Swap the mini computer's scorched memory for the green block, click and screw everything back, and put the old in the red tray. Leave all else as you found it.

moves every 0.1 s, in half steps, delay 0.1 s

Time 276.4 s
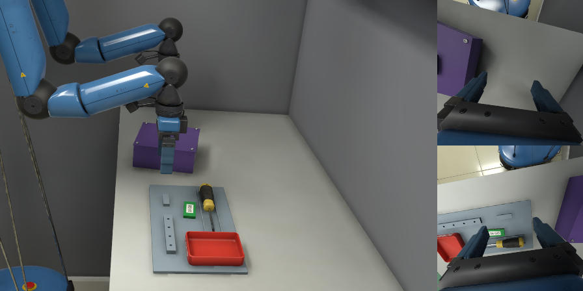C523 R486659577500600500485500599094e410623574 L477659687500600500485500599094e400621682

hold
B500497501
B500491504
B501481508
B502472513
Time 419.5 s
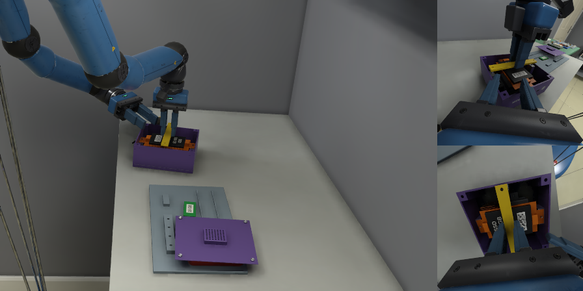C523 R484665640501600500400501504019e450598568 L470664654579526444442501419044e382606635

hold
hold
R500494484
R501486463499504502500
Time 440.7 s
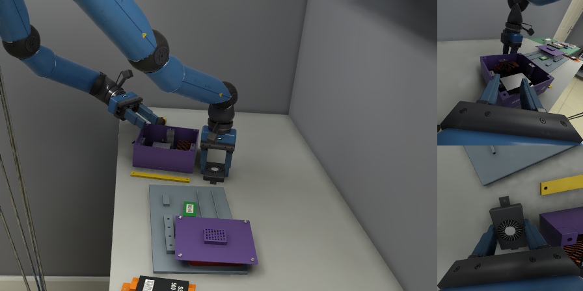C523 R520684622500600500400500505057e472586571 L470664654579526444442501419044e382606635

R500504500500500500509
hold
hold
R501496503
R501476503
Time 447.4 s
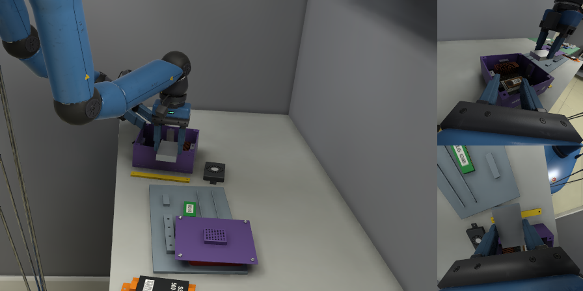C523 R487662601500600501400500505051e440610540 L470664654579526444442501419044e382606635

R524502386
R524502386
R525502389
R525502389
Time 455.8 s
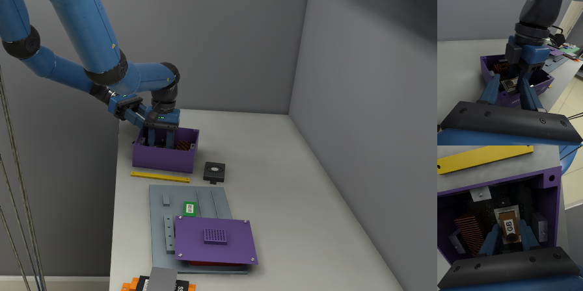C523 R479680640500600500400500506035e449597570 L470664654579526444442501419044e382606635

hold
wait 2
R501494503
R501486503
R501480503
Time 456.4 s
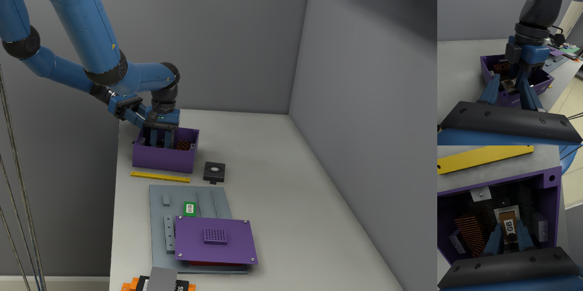C523 R479680640500600500400500506029e449597570 L470664654579526444442501419044e382606634

R501472503
R500482500
R502486501
hold
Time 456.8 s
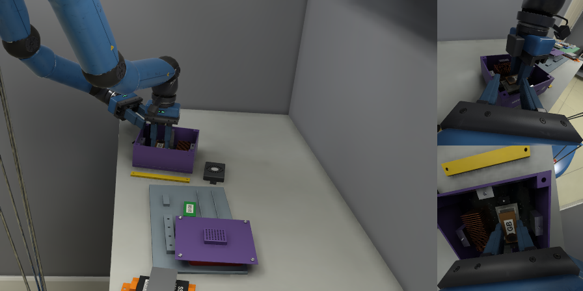C523 R479675640500600500400500506029e448598569 L470664654579526444442501419044e382606635

hold
hold
hold
R502472501 L499492502506502506494
R502446497 L499476506514508508500
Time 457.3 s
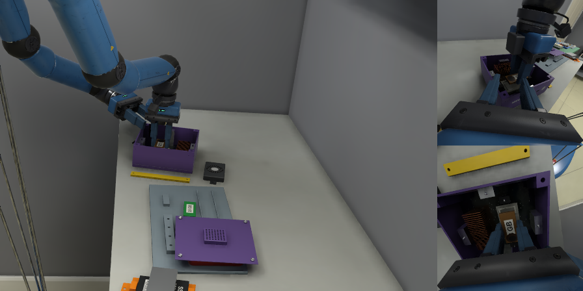C523 R479674640500600500400500506029e448598569 L470664654578527444442501419044e382606635

R508446475 L498472520532524510500
R515460448 L498484531548538513500
R525478419 L496498545562548517500
R535494400 L496510554570556519500
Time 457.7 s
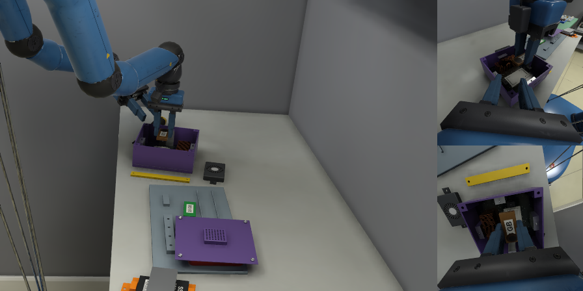C523 R481663633500600500400500506029e447602562 L469660660563549440426516435038e383605635

R538502390500498500500 L495512562572560520500
R538502390 L496512565569560521500
R536502391 L496518565569560521500
R536502391 L493524561569558521500
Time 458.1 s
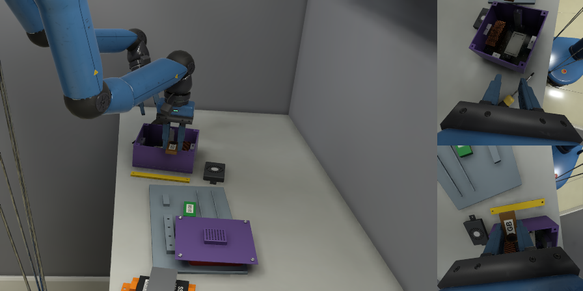C523 R490663609500600501400500505029e444608546 L468663673528585456404525487038e395599643

R536502391 L493534547567554521500
R536500391 L494544529558548521500
R537500389 L494548513540534515500
R537502389 L497542505524520510500
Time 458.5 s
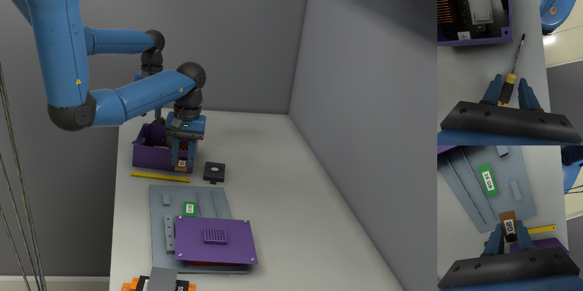C523 R498663585500600501400500505029e438611533 L467671682503600493406506532038e402596640

R537502392 L496526502511508504500
R536502393 L499508502
R537500392
R537502389 L500500500500500500500
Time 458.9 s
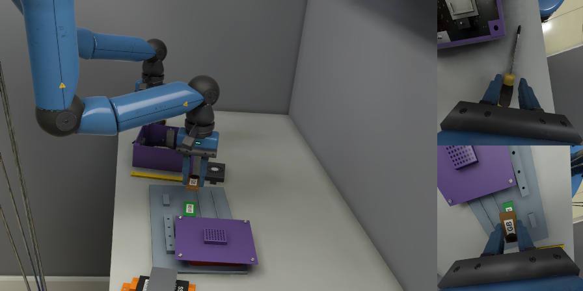C523 R506664561500600501400500505029e434612527 L467675683500600500408500538038e403596638

R538502390
R538502390
R540500391
R540500391
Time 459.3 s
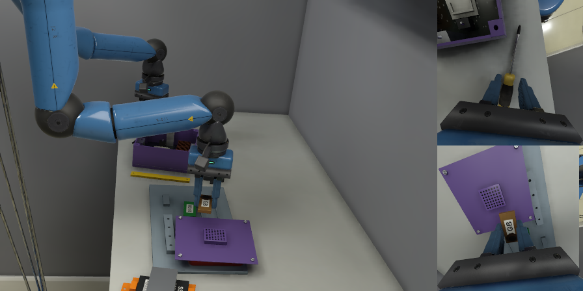C523 R514664537500600501400500505029e434612525 L467675683500600500408500538038e403596638

R538500390
R538500390
R538500390
R540502391
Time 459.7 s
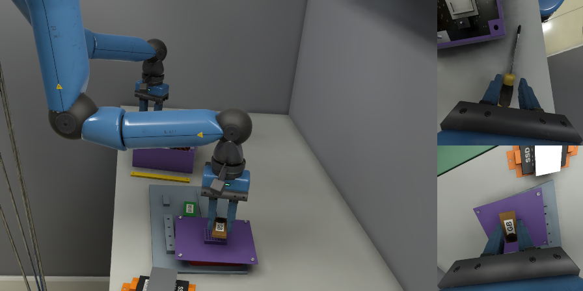C523 R522664513500600501400500505029e442611523 L467675683500600500408500538038e403596638

R537508401
R529520417500498500500
R519550449
R509576477498500499500
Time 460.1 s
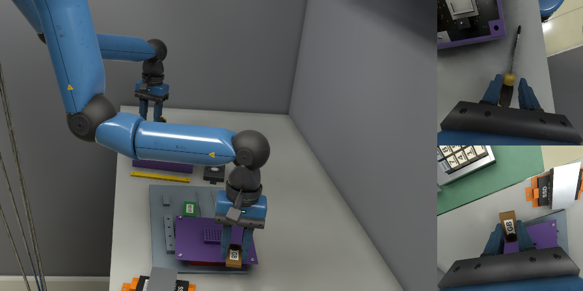C523 R529668493500600501400500504029e452609518 L467675683500600500408500538038e403596638

R503576495
R500560500
R500540500
R500526500
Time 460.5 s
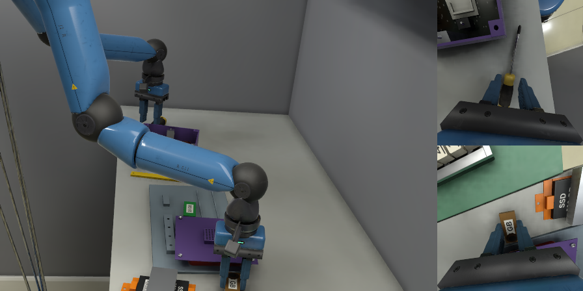C523 R529683492500600501400500504029e455608516 L467675683500600500408500538038e403596638

R500512500
R500508500
L501500498
hold
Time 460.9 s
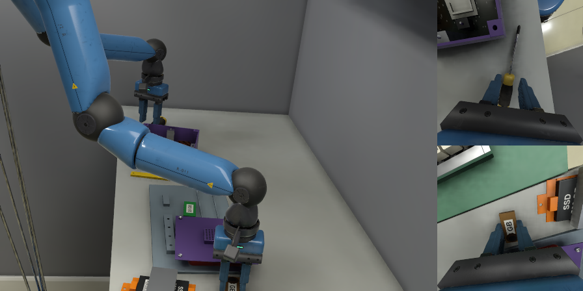C523 R529684492500600500400500504029e456607516 L466675683500600500408500538038e403596638

hold
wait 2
L504500498
R499508502
hold
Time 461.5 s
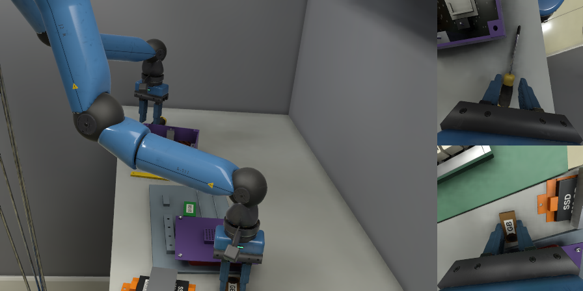C523 R529684492500600501400500504029e456607516 L467675683500600500408500538038e404596638

hold
R499508502500500500511
hold
hold
hold
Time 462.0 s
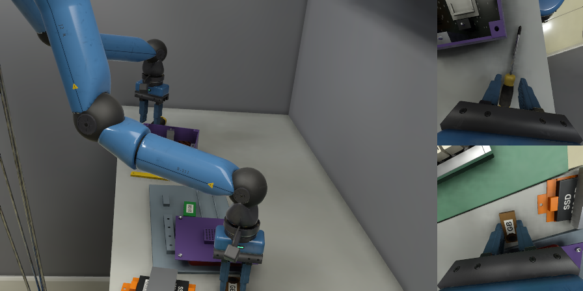C523 R529684492500600500400500504029e456607516 L467675683500600500408500538038e404596638

hold
hold
R500500500
R500476500
R501450503500502500500
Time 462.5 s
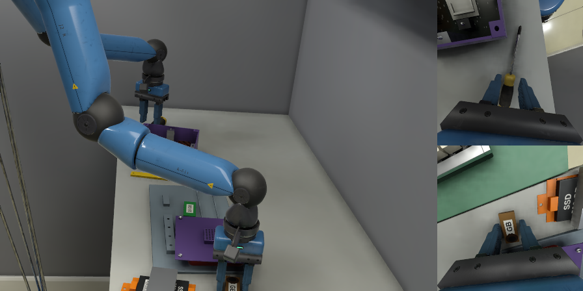C523 R529684492500600500400500504040e455608516 L467675683500600500408500538038e404596638

R497442512500518500500
R490450524500538500500
R483468544502562501500
R480486560502582501497
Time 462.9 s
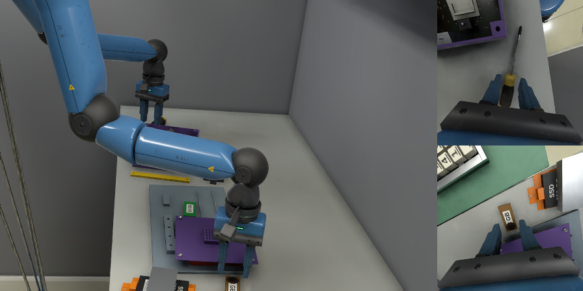C523 R529674494500600500402500518040e452609518 L467675682500600500408500538038e404596638

R477498570500594500500
R477500573500598500500
R476500574502598501500
R476498574502598501500
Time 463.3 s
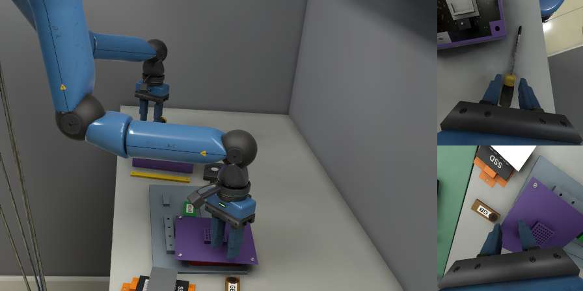C523 R524672509500600500435500576037e444610522 L467675683500600500408500538038e404596638

R474500573502600501500
R476500572502600501500
R476500572502598501500
R474500573500598500500
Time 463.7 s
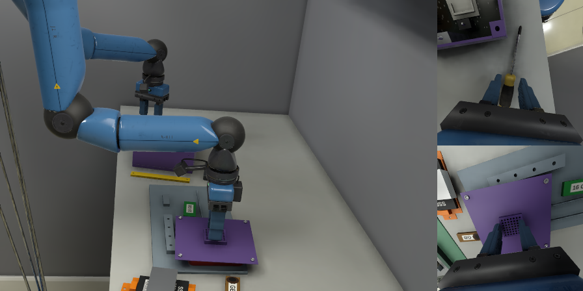C523 R518672525500600500504500600037e438611525 L467675683500600500408500538038e404596638

R477500573500598500500
R478498571502596501500
R478498568502594501500
R478500568500594500500
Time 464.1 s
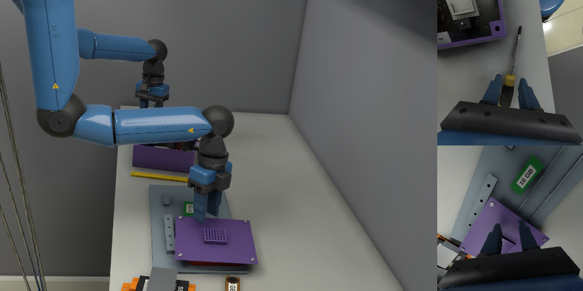C523 R513672541500600500570500571037e435612526 L467675683500600500408500538038e404596638

R478500568500590500500
R479500567503580499500
R480506560503554499500
R483512548502524501500
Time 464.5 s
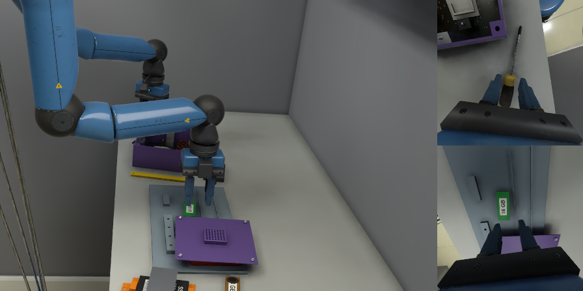C523 R508672556500600500599500513037e434612526 L467675683500600500408500538038e404596638

R490510529
R496504511
R499500502500500500500
hold
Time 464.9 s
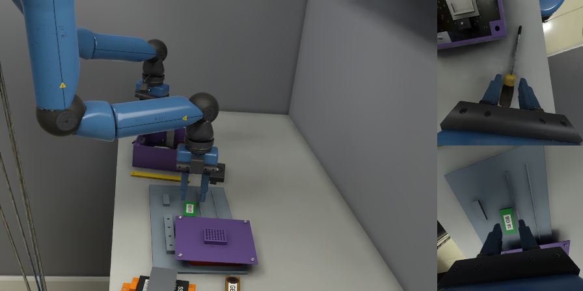C523 R506674564500600501600500502037e434612527 L467675683500600500408500538038e404596638

hold
hold
L497498501
R499498497
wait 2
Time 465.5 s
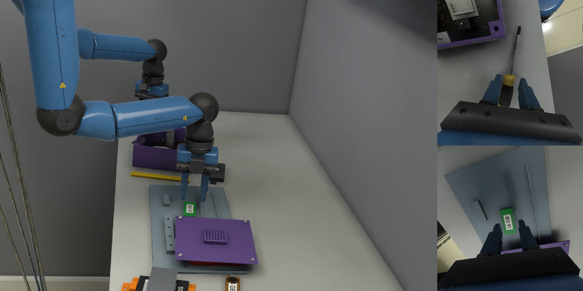C523 R506673563500600500600500502037e434612527 L467675683500600500408500538038e403597638

L500500500
hold
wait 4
R494518499
R490536497
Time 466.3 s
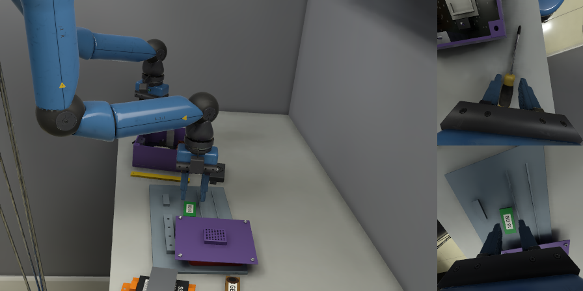C523 R506673563500600500600500502037e434612527 L467675683500600500408500538038e403596638

R494536499
R497526501
R495514501
R489506498
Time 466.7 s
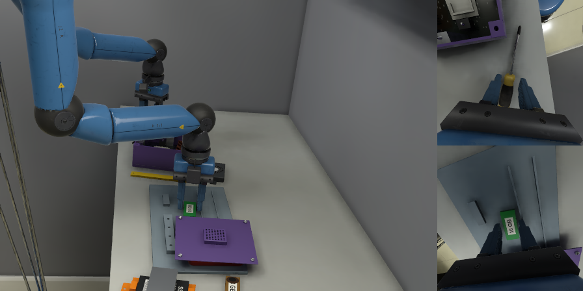C523 R504680563500600500600500502037e434612527 L467675683500600500408500538038e403596638

R491504499
R496506500
hold
R500502500
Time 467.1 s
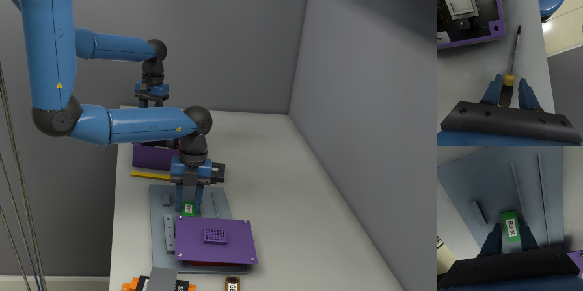C523 R503682563500600500600500502037e433612526 L467675683500600500408500538038e403596638

R500500500500500500463
hold
hold
hold
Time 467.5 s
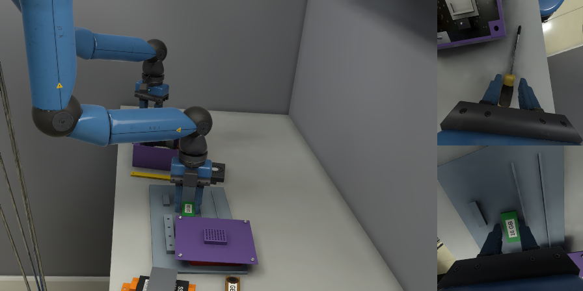C523 R503682563500600500600500502037e433612526 L467675683500600500408500538038e403596638

hold
hold
R500500500
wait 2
R500480500500482500500
R498456503500462500500
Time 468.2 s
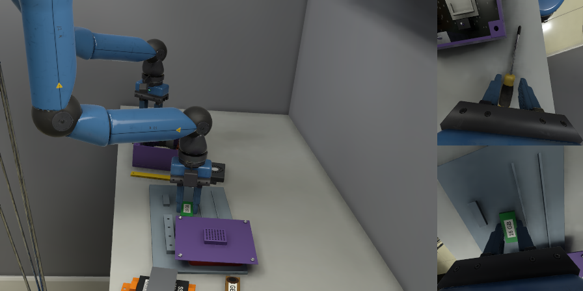C523 R503682563500600500600500502029e433612526 L467675683500600500408500538038e403596638

R496434511498444499500
R492422525498430499500
R486432547500422500500
R479452569499420502500
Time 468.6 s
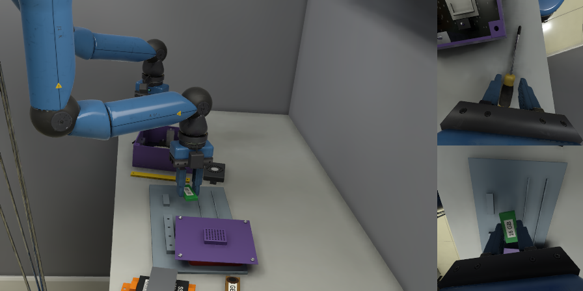C523 R502669566501600500591499542029e432612526 L467675683500600500408500538038e403596638

R475474583499418502500
R473490591502418501500
R472500593502420501500
R472500593500420500500
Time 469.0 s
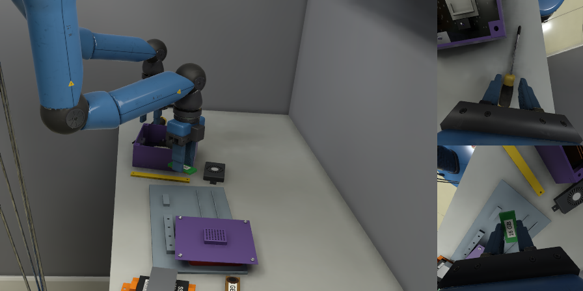C523 R497662583501600500549500587029e436611531 L467675683500600500408500538038e403596638

R471500590500418500500
R471500590502418501500
R472498593502420501500
R472498593500420500500
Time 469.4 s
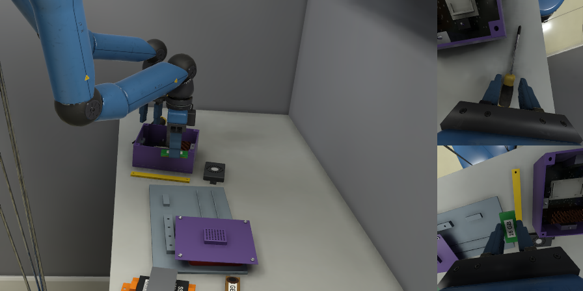C523 R490662603501600500489500599029e441610540 L467675683500600500408500538038e403596638

R473500591500420500500
R473502591499418502500
R472508588499418502500
R474520585502420501500
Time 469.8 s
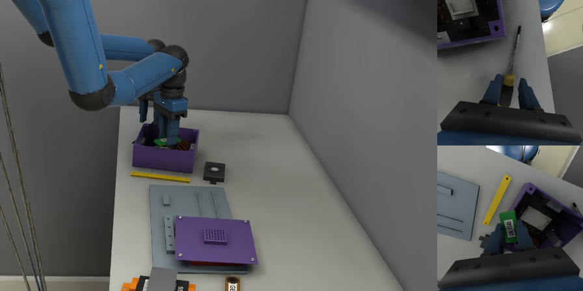C523 R484663624500600499433501575029e445605554 L467675683500600500408500538038e403596638

R480542568502422501500
R486558547502426501500
R492556525502442501500
R498544508501460498500
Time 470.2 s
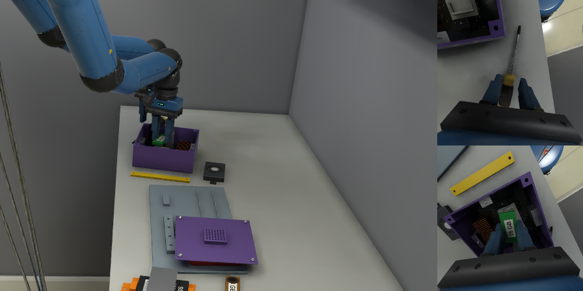C523 R479671639500600499403500524029e448599567 L467675683500600500408500538038e403596638

R500524500501480498500
hold
hold
R498500499500500500500
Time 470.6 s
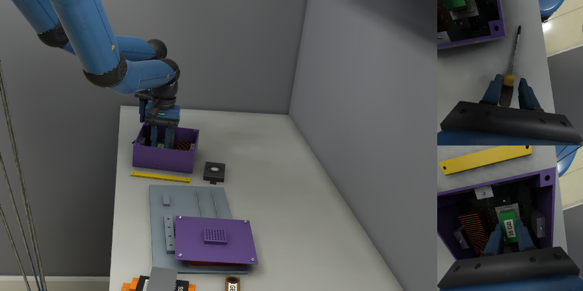C523 R479677640501600500400501506029e448598569 L467675683500600500408500538038e403596638

hold
hold
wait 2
R501504498
R501512498502498501500
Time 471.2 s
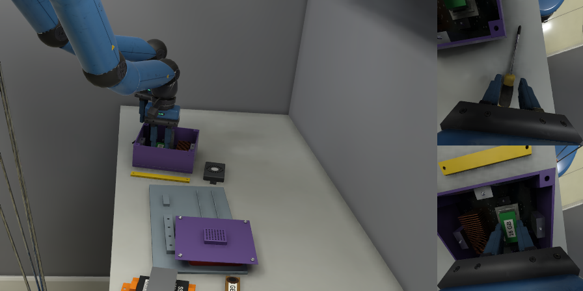C523 R479678640501600500400501506029e448598569 L467675683500600500408500538038e403596638

R500514500
R498512499
hold
hold
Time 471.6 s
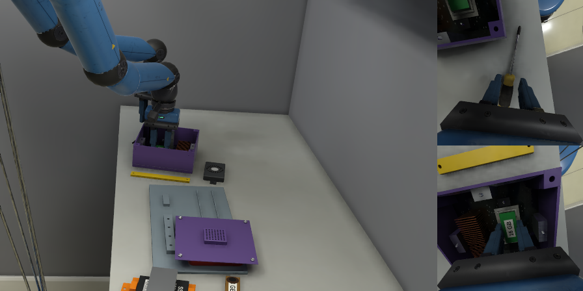C523 R479680640500600500400500505029e449597570 L467675683500600500408500538038e403596638

hold
R501514498
R501522498
R501530498
R499536497
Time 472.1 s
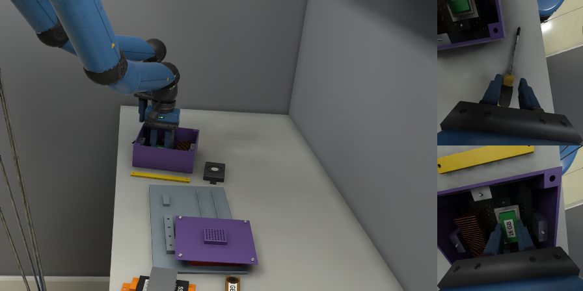C523 R479680640500600500400500505029e449597571 L466675682500600500408500538038e403596638

R499538497
R501534498
R501520498
R501506498
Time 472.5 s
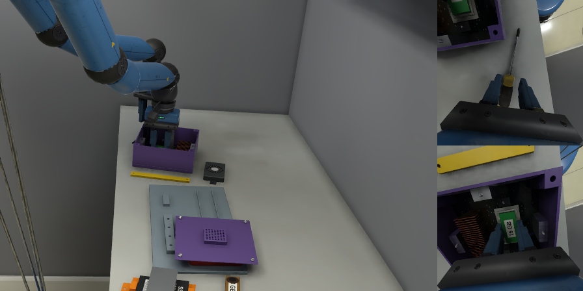C523 R479680640500600500400500505029e449596571 L466675682500600500408500538038e403596638

R501500498
R500496500
R500496500
hold
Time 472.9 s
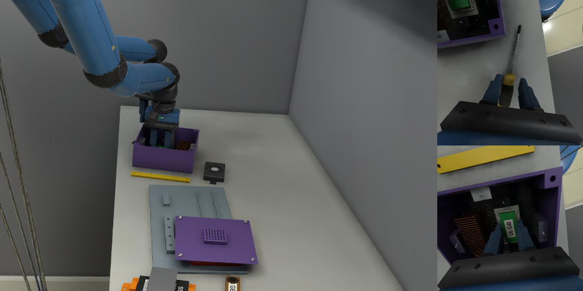C523 R479680640500600500400500505029e448598569 L467675683500600500408500538038e403597638

hold
hold
R500496500500500500510
R500496500500500500508
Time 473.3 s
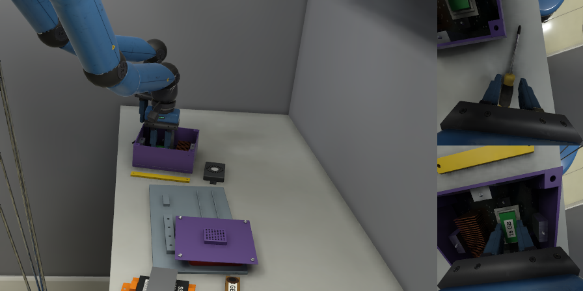C523 R479680640500600500400500505029e449598569 L467675683500600500408500538038e403597638

hold
hold
R499496497
R499474495
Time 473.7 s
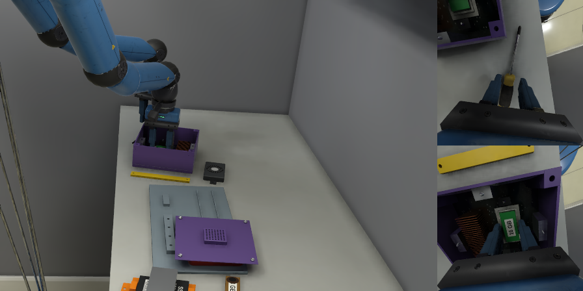C523 R479679640500600500400500505037e449597570 L467675683500600500408500538038e403596638

R501450487
R508438460
R515440429
R519462406
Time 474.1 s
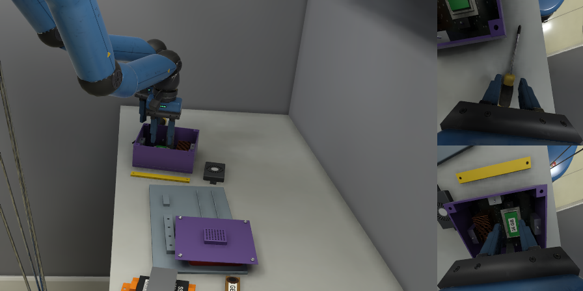C523 R480669634500600501400500505037e447601563 L467675683500600500408500538038e403596638

R523484392
R523496388
R521500387
R521502387
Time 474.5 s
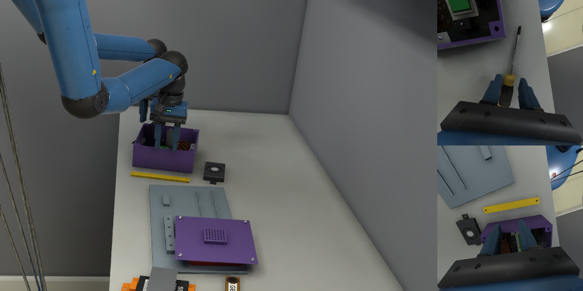C523 R485665611500600501400500505037e442608546 L467675683500600500408500538038e403596638

R523502388497500501522
R523502388
R523502388
R523502388
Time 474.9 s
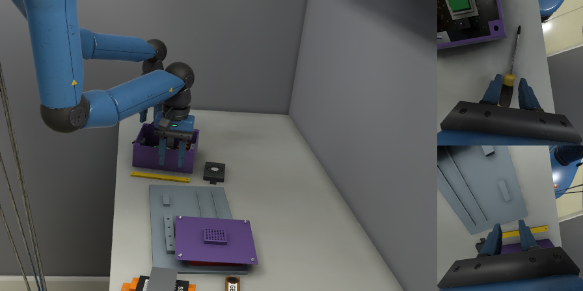C523 R490665587500600500400500505037e435611531 L467675683500600500408500538038e403596638

R523502388
R522500390
R522500390
R523502388
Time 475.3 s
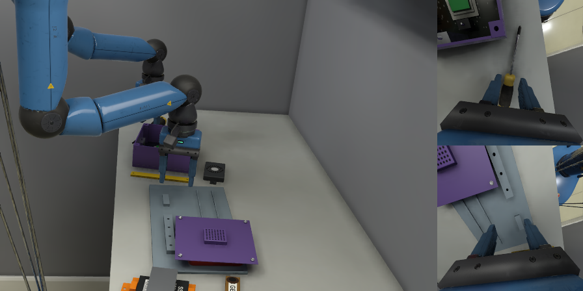C523 R495665562499600501400499505059e427612523 L467675683500600500408500538038e403596638

R525502389
R525502389
R523500388
R521500387
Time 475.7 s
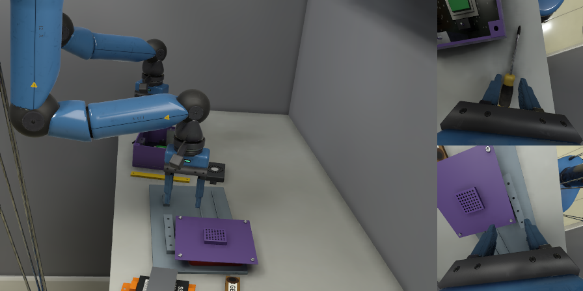C523 R501665538500600501400500505059e422612523 L467675683500600500408500538038e403596638

R519500388
R510502387
R496502386
R481500388
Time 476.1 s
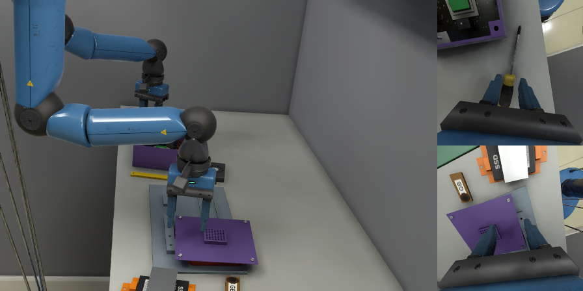C523 R503665514500600501400500505059e424612525 L467675683500600500408500538038e403596638

R472502392
R465514395
R463526406
R474536435
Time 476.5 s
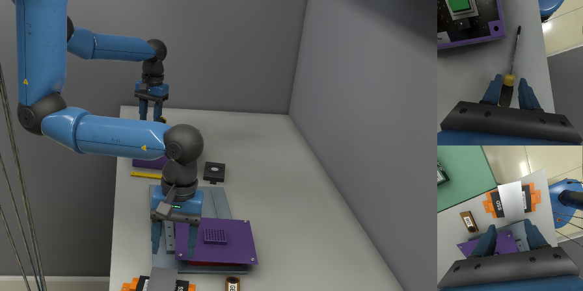C523 R497667491500600501400500505059e425612526 L467675683500600500408500538038e403596638

R487542467
R497528486
hold
R500500500500502500500
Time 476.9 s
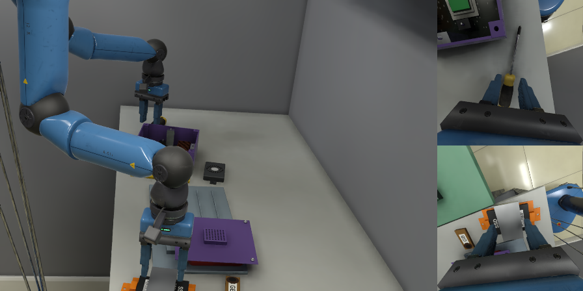C523 R494674484500600500400500505059e426612526 L467675683500600500408500538038e403596638

hold
R498500499500500500500
hold
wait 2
R500512500500498500500
